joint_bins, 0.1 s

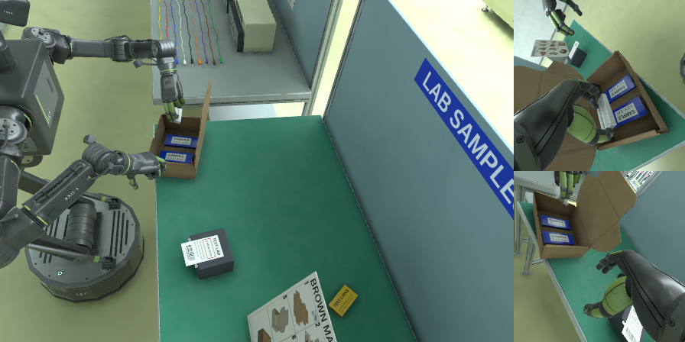R joints 62 85 -53 131 86 -58 12, 394 -263 191, 7 4 -100, 81 57 8, 71, tips 15 4 125, 24 90 125, 6 90 126, -10 40 66, -22 39 59. L joints 59 33 -46 101 83 -83 -44, 479 81 151, 23 -1 -97, 7 100 1, 54, tips 16 -12 125, 25 -91 125, 6 -72 123, -10 -43 56, -22 -42 51. Torso joints 381. Base. Camera 524 -1006 1117, 17 62 -77, 98 -16 10

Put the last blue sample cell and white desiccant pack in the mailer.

130 117 129 117 114 120 142 192 128 128 128 128 128 128 128 128 128 128 128 128 128 128 128 124 124 125 122 126 132 119 103 128 128 128 128 128 128 128 128 128 128 128 128 128 128 128 128 128 128 128
